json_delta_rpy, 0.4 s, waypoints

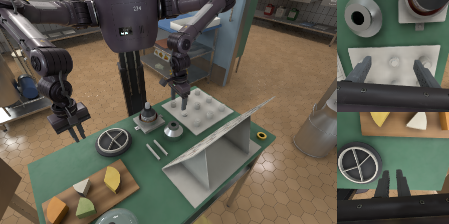R 552 -321 1005, 0 0 -100, 39 -92 0, 13. L 454 114 961, 0 0 -100, -99 -15 0, 81. Base. Camera 1068 -182 1505, -69 28 -67, 37 93 0

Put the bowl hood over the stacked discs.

{"right": {"position": {"x": -10.0, "y": 3.7, "z": 8.1}, "rotation": {"roll": -0.3, "pitch": -0.5, "yaw": 0.0}}, "left": {"position": {"x": -9.3, "y": 4.3, "z": 5.3}, "rotation": {"roll": -0.3, "pitch": -0.5, "yaw": 0.0}}, "base": {"forward": 64.9, "left": 6.0, "turn_left": -6.3}}
